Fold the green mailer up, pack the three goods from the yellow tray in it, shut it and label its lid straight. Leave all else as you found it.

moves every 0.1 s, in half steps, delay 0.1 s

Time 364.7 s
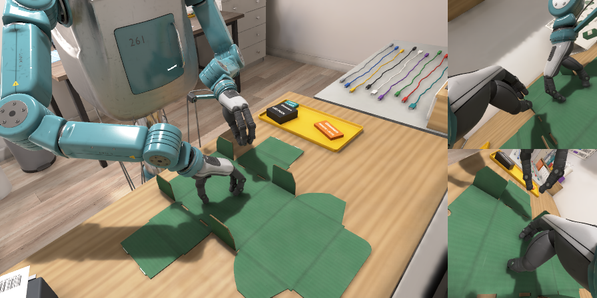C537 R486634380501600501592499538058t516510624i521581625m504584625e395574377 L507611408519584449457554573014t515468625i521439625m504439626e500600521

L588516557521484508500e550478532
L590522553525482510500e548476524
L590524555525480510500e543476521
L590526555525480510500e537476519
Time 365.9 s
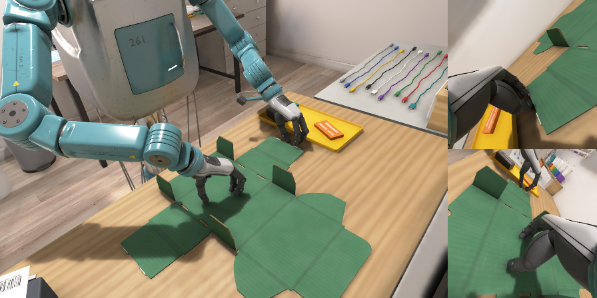C537 R486634380501600501592499538058t515510624i521581625m504584625e395574377 L540633430516597482435525572014t515468625i521439625m504439626e511594529

hold
L494500494509500493500
L489502489517500483500
L485502485520500479500
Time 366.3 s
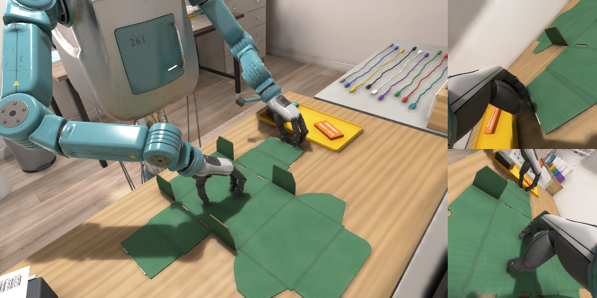C537 R486634380501600501592499538058t515509624i521581625m504584625e395574377 L539633429522597487436524573014t515468625i521439625m504439626e510595526

L487502487517498481500
L491502491513498489500
L494500496t502500500
L496490496500502500500t503500500
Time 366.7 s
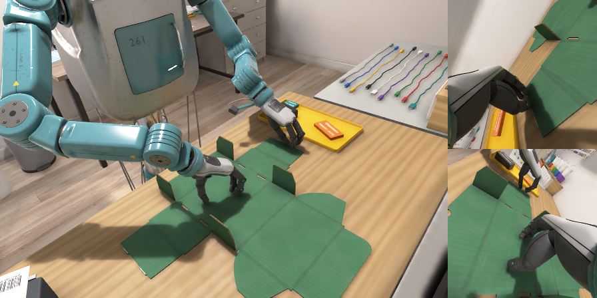C537 R486634380501600501592499538058t515509624i521581625m504584625e395574377 L537633428531595497438523575014t513468624i521439625m504439626e509596521

L496478496498502500500t504500500
L494474494498500500500
L493472491498500500500t505500500
L487466485496500500500
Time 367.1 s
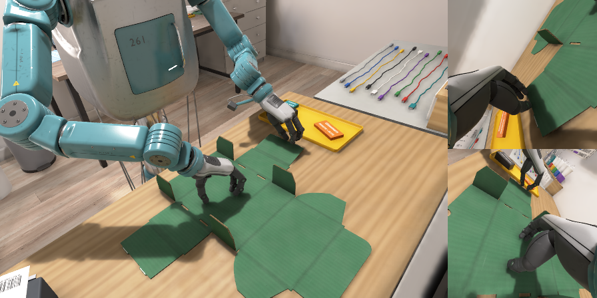C537 R486634380501600501592499538058t515509624i521581625m504584625e395574377 L537628427532595495439524575014t513468624i521439625m504439626e509595521

L481462481494498500500t506500500e501498482
L476462476492492501500t507499500
L478468478490488503500t508499500
L509486509485496517500t510499500
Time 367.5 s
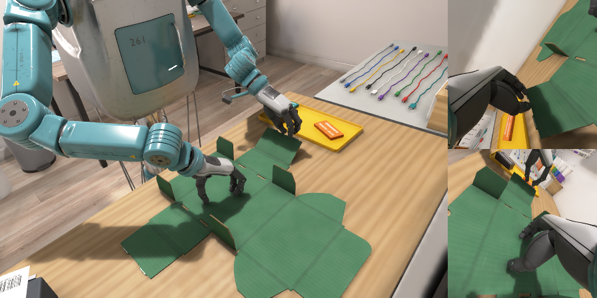C537 R486634380501600500592499538058t515509624i521580625m504584625e395574377 L533620424533594492435528571015t511468624i521439625m504439626e508596517

L543510539484508529500t511499500
L547542542486510523500t504499500
L526566522491506513500t497500500
L508564507t495500500
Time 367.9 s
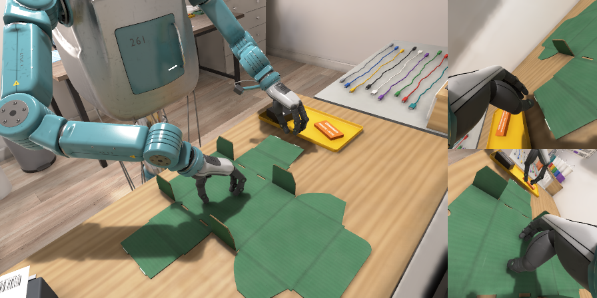C537 R486634380501600501592499538058t515509624i521580625m504584625e395574377 L540627430517597482435525572014t519467624i521439625m504439626e511594529

L502544498
L495522492
L487506485
L481500481
